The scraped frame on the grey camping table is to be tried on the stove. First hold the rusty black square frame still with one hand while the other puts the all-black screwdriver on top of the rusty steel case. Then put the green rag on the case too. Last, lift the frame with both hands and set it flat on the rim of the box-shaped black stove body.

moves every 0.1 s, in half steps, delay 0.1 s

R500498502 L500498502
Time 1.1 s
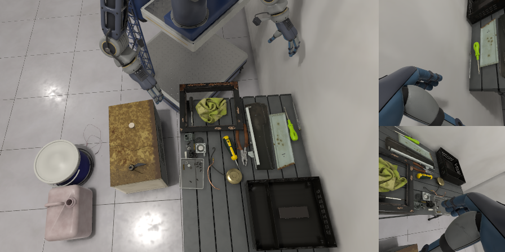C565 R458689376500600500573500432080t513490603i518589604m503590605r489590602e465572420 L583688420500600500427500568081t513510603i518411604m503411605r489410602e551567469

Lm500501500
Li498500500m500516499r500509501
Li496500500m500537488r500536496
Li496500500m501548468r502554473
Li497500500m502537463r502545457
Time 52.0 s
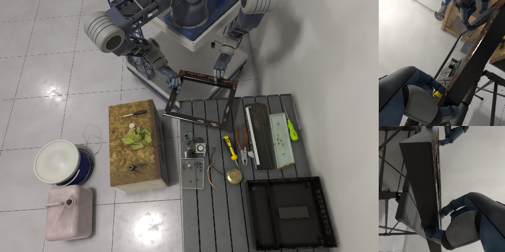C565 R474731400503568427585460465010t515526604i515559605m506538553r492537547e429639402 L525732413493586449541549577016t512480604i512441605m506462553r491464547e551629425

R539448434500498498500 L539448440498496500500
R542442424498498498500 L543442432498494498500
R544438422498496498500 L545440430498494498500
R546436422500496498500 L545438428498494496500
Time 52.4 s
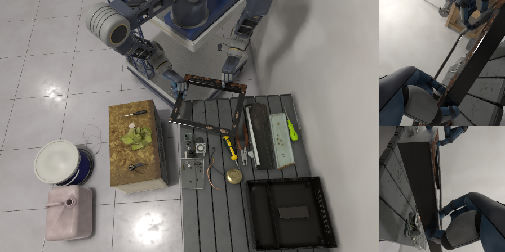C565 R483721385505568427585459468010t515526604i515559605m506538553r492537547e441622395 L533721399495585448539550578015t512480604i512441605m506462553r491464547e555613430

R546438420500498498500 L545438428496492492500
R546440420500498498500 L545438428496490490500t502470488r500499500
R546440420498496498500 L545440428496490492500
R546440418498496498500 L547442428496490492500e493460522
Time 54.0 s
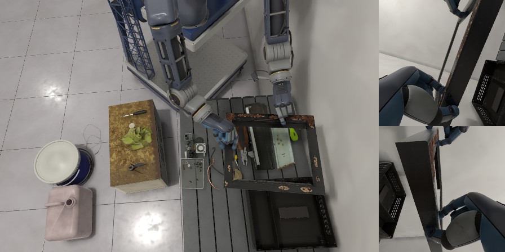C565 R526676311520568430590459485010t515526604i515559605m506538553r492537547e481589394 L572677335533577445523549584015t512479604i512441605m506462553r491463547e551596438

R544454412500494498500 L543456426498486490500
R544454410500494498500t506527488 L543456426498486490500
R544456412498494500500 L543456428498488490500
R540458416498494500500 L541458432498490494500
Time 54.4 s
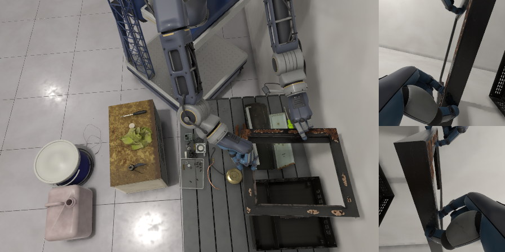C565 R536666291523568431591459490010t515526604i515559605m506538553r492537547e488597388 L581667318543574448518549585015t512479604i512441605m506462553r491463547e549606432

R536462424500494498500 L537460438498492496500
R527470439500496498500 L530470451498494498500
R518478457500498500500 L522480465498496498500
R507488478 L511488483
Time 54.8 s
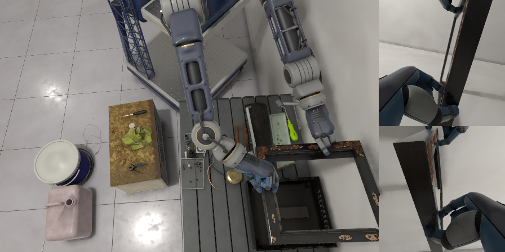C565 R545658277527568432591459494010t515526604i515559605m506538553r492537547e496607382 L588659306547573450514549586015t512479604i512441605m506462553r491463547e551620427

L506496498
hold
R494502500
R494502500500500500500
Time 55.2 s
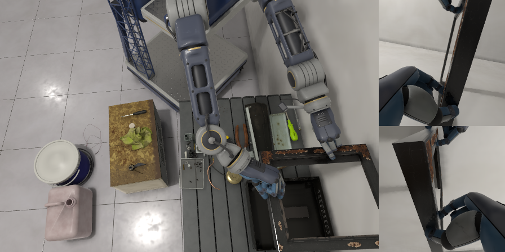C565 R546657275527568432591459495010t515526604i515559605m506538553r492537547e496608382 L589658304548573450514549586015t512479604i512441605m506462553r491463547e552621427

hold
hold
hold
R492506500 L500506504
R492516500e494518498 L500516504e500518498
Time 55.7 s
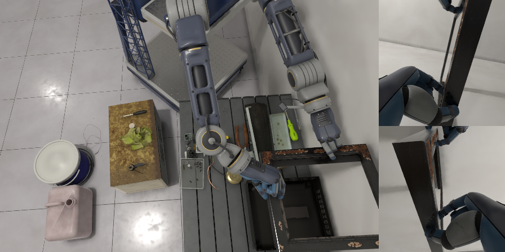C565 R546657275527568432591459495010t515526604i515559605m506538553r492537547e497608381 L589658304548573450514550586015t512479604i512441605m506462553r491463547e552621427

R492526500e494530498 L502526502e500530498
R494536500e496538498 L502534502500500500500e502540500
R494540502e498542498 L502540504e502542500
R494550502e498548498 L502550504e500548500
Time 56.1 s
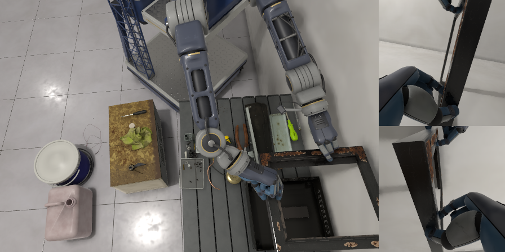C565 R546662275527568432591459495010t515526604i515559605m506538553r492537547e496613381 L589663304548573450514550586015t512479604i512441605m506462553r491463547e551626427

R494554502e498550496 L502554504e500550498
R494552500e498550496 L502552504e500548498
R492546500e498546498 L500546504e500546498
R492542502e498544498 L502542504t501471488e502544500
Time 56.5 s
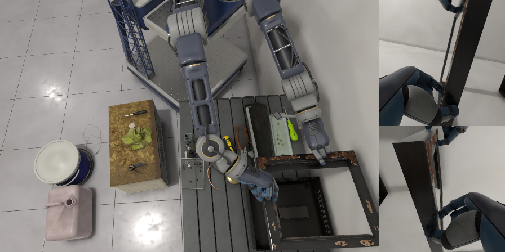C565 R546674275527568432591459495010t515526604i515559605m506538553r492537547e496625381 L589675304547573450514550586015t512479604i512441605m506462553r491463547e551638427

R494544502e498546498 L502544504e502546500
R494546500e498548498 L502546504e502546500
R494546500e498548498 L502546504e502546500
R494546500e498546498 L502546504e502546500
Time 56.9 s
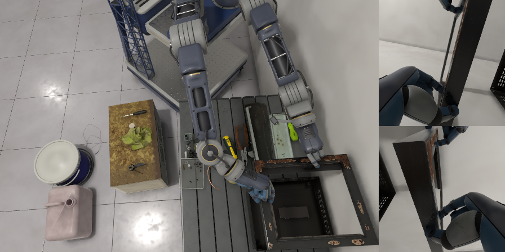C565 R546682275527568432591459495010t515526604i515559605m506538553r492537547e496632381 L589683304547573450514550586015t512479604i512441605m506462553r491463547e551645427

R494544502e498544498 L502542504e502544500
R492544502e498544498 L502544502e502546500
R492542500e498544498 L502542502e502544500
R494540500e498542498 L502540504e502542500
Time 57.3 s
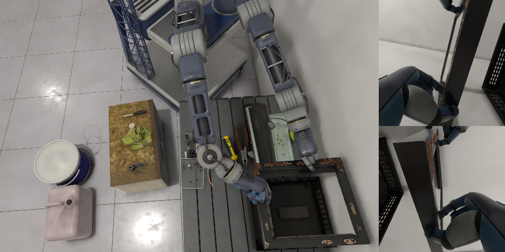C565 R546692275527568432591459495010t515526604i515559605m506538553r492537547e496644381 L589694304547573451513550586014t512479604i512441605m506462553r491463547e551657427

R494540500e498544498 L502540504e502542500
R494544500e498544498 L502544504e502544500
R494540500t505527488e498542498 L502542504e502542500
R494542502e498542498 L502542504e502542500
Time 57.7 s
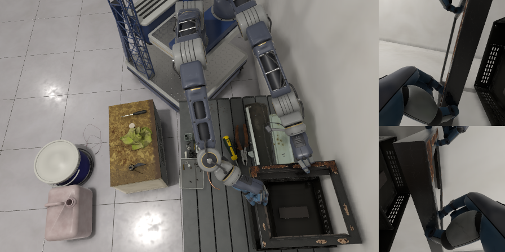C565 R546700275527568432591459495010t515526604i515559605m506538553r492537547e496650381 L589701304547573450513550586014t512479604i512441605m506462553r491463547e551663427

R492542502e498544500 L502542504e502544500
R492544500e498546498 L502544502e502546500
R494542500e498544498 L502542502e502544500
R494540500e498542498 L502540504e502542500
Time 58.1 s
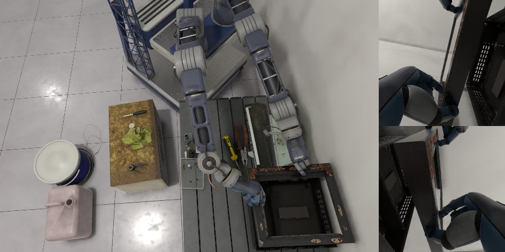C565 R546710275527568432591459495010t515526604i515559605m506538553r492537547e496661381 L589711304547573450513550586014t512479604i512441605m506462553r491463547e551674427

R494540500e498544500 L502540504e502542500
R494538500e500542500 L502538504e502542500
R494530500e500536500 L502530502e502536500
R494520500e498524500 L502518502e502526500
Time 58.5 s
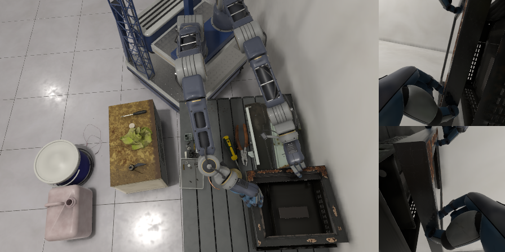C565 R546718275527568432591459495010t515526604i515559605m506538553r492537547e496670381 L589719304547573451513550586014t512479604i512441605m506462553r491463547e551683427

Re498514500 L502510504e502512500
hold
hold
hold
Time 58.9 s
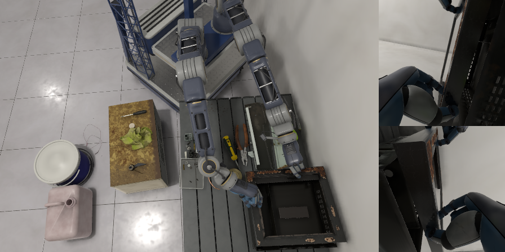C565 R546719275527568432591459495010t515526604i515559605m506538553r492537547e496671381 L589721304547573451513550586014t512479604i512441605m506462553r491463547e551684427

hold
R494510498500502498500 L502508498500500498500
R494518494 L504516494
R494526492500502498500 L504522494500502496500
R494528492500502498500 L504522494
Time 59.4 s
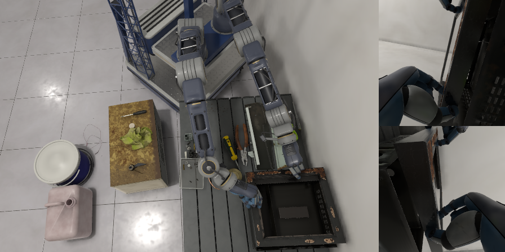C565 R546722274528568432591458495010t515526604i515559605m506538553r492537547e496673380 L590723303548573451514549586014t512479604i512441605m506462553r491463547e552688426

R494526494 L504524496
R494522496500502498500 L506522498500502498500
R496516496 L506516498
R498514498 L508512500
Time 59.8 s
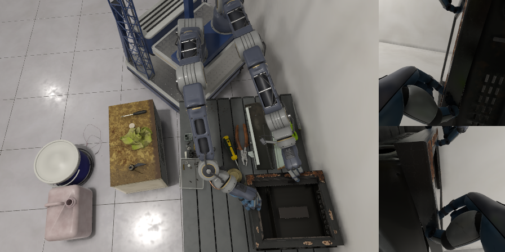C565 R546726273528567432590457494010t515526604i515559605m506538553r492537547e496677379 L590727302548572450515549586014t512479604i512441605m506462553r491463547e554693425

R500510498 L508510502
R498510498 L508508502
R496512498500502502500 L506512500
R496514498 L506518500
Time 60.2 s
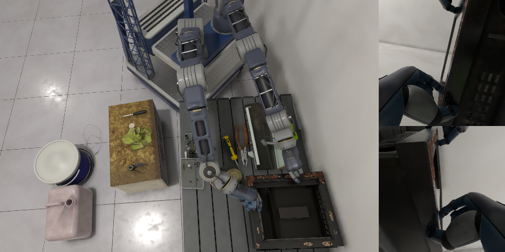C565 R547728272528567432590457494010t515526604i515559605m506538553r492537547e497678379 L591728301548572450515549586014t512479604i512441605m506462553r491463547e555696425

R494514496502500504500 L504520500498502496500
R494514496504500506500 L502518500498504492500
R494512494508502508500 L500516498498504490500
R492512494510502508500 L500514498497504488500
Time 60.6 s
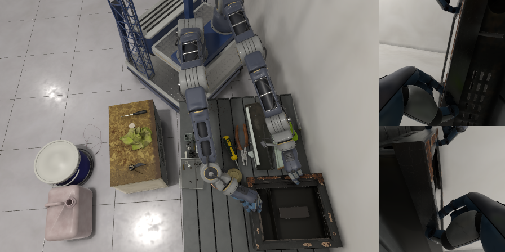C565 R548730272526570433591460493010t515526604i515559605m506538553r492537547e499680378 L591732300550570449518549585014t512478604i512440605m506462553r491463547e555700425

R492512494508502508500 L500512498497504486500t500473489i506533486
R492510494508502508500 L500510498495504486500
R492510496506502506500 L500508500
R492510498
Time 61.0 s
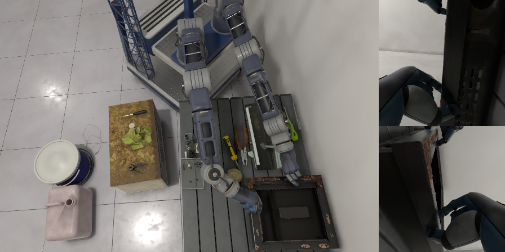C565 R547731271523574437593464491010t515526604i515559605m506538553r492537547e501682377 L591733300554566448523548585014t512477603i512439606m506462553r491463547e554702424

hold
hold
R492512498502500504500t502514496i501484495 Lt499486496i502519495
Rt501500500i500499500 Lt500501500i500501500
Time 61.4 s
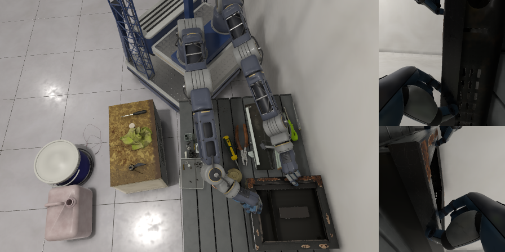C565 R547731271522575438593465491010t515526604i514559605m506538553r492537547e502683377 L591733300555565448523548585014t512477603i512439606m506462553r491463547e554703424

Rt500498500i500502500 Lt500502500i500498500
Rt500496500i500504501 Lt500504500i501497500
Rt499489500i500506500m500499502r500499502 Lt500509500i501494499m500501502r500501502
Ri499506500m500499505r500499504 Lt500510501m500501506r500501504
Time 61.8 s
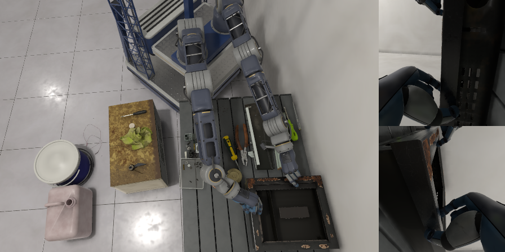C565 R547732270522576438593466491017t515521604i514565606m506538553r492536547e502684377 L591734300555565447524549584021t512482603i512434606m506462553r491464547e554703424

Rt498493500i499506499m500498506r500499504 Lt500507501i500497499m500502506r500501504
Ri499505500m500499506r500499505 Lt500502501i500502500m500501506r500501505
R500494502i499503500m500500505r500499504 L498490502m500500504r500501504
R500476502r500499504 L498474502r500501504
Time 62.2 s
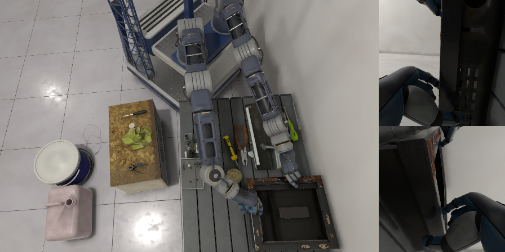C565 R546733270521576438594466490026t513514604i513570605m506536560r492535552e502684377 L591734299555564447524549584027t512488604i512432605m506464560r491465552e554703424

R500462504 L498462502
R498458504i500495500 L500458502m499500501
R496460510i500494500 L496460510
R493460524 L493460524
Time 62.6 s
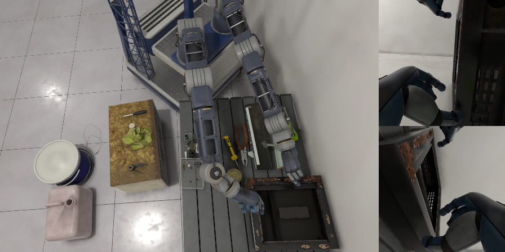C565 R546725271521576439594466490025t513514604i512567605m506536562r492534555e502679379 L591726300555564447524549584026t512488605i513433605m505464562r491466555e553695425

R488458543 L488460543
R485458559 L487460561
R481456569e470408549 L483456571
R481456575 L483456575502500500500
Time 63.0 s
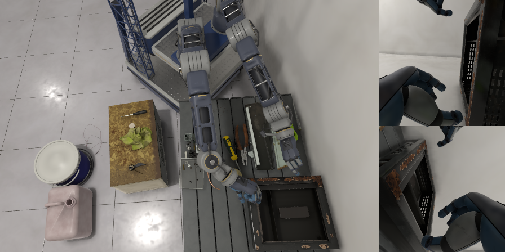C565 R543716282521576438594466490024t513514604i512565605m506536562r492534555e498661387 L588717312555564446525549584026t512488605i513433605m505464562r491466555e541673430

R481460569500500500500 L485460571
R487466555 L489468557
R490478537 L492480536
R495488518 L497490518
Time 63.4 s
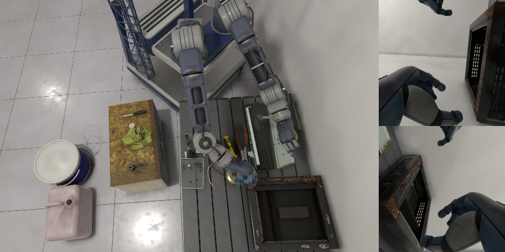C565 R540710293521576438594466490024t513514604i512565605m506536562r492534555e494650395 L586711323555564447525549584026t512488605i513433605m505464562r491466555e536661436

L498496506
hold
hold
L500514494502500506500
L497534486507498512500
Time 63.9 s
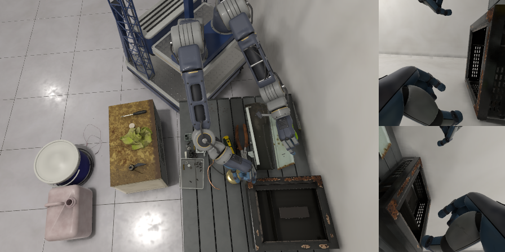C565 R540709295521576438594466490024t513514604i512565605m506536562r492534555e494648397 L585711324554565447524548584026t512488605i513433605m505464562r491466555e536659437

L497554478509496516500
L495566472511496520500
L495570470511496522500
L495566472509496520500
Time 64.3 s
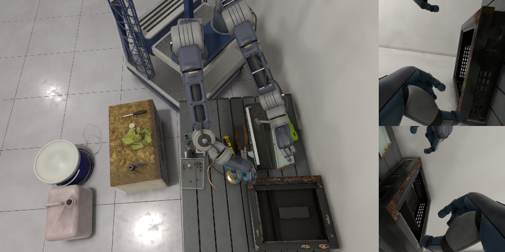C565 R540709295521576438594466490024t513514604i512565605m506536562r492534555e494648397 L584724319547575453516545588026t512488605i513433605m505464562r491466555e543668432

L495552474507498516500
L497534476506498510500
L499516478
L499508480500500502500
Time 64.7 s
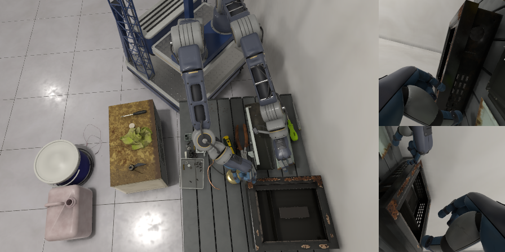C565 R540709295521576438594466490024t513514604i512565605m506536562r492534555e494648397 L583735313540582459510541591026t512488605i513433605m505464562r491466555e549678429

L501502484
L499498488
L500496490
L502496492
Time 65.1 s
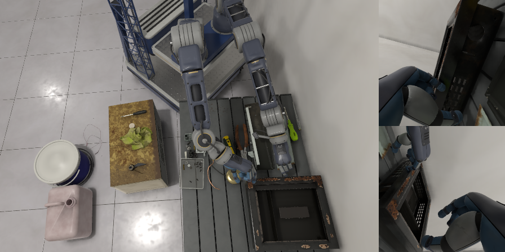C565 R540709295521576438594466490024t513514604i512565605m506536562r492534555e494648397 L583735309539582459510541591026t512488605i513434605m505464562r491466555e551682427

L502498496
hold
hold
L497492518i500497500
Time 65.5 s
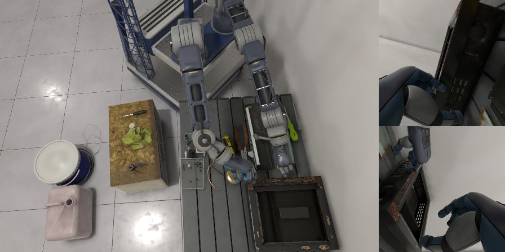C565 R540709295521576438594466490024t513514604i512565605m506536562r492534555e494648397 L584735308539582459510541591025t512488605i513436605m505464562r491466555e552683427

L496484540
L497470554i500499500
L499460560
L499444564i500501500
